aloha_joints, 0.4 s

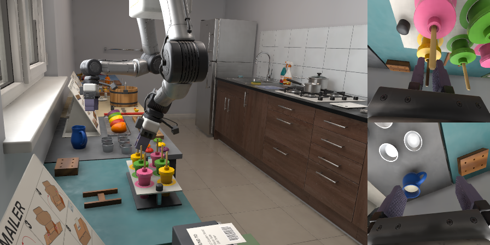R joints -20 18 -19 117 17 -87 35, 244 -183 985, 1 15 -99, 18 97 15, 94. L joints -2 42 -91 110 -26 -69 95, 87 163 914, 38 -3 -93, 9 100 0, 19. Torso joints 667. Base. Camera 265 1199 1262, -30 -92 -24, -95 30 4
[-0.030, 0.724, -1.583, 1.917, -0.457, -1.200, 1.653, 0.20, -0.353, 0.314, -0.332, 2.040, 0.294, -1.522, 0.607, 1.00, 0.667, 0.000, 0.000, 0.000]

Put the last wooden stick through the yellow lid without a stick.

[-0.041, 0.765, -1.574, 2.047, -0.448, -1.279, 1.606, 0.20, -0.353, 0.314, -0.332, 2.040, 0.294, -1.522, 0.607, 1.00, 0.667, 0.000, 0.000, 0.000]
